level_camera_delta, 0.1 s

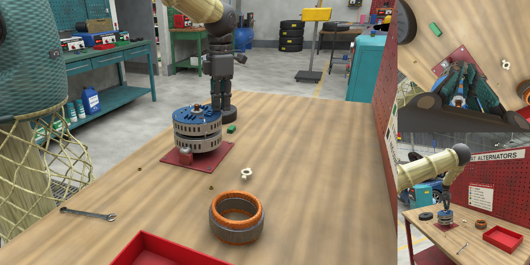R 55 275 778, 0 100 -1, 18 -1 -98, 9. Camera 424, -2 42 91, 100 4 0

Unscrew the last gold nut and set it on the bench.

R498500505500446500497
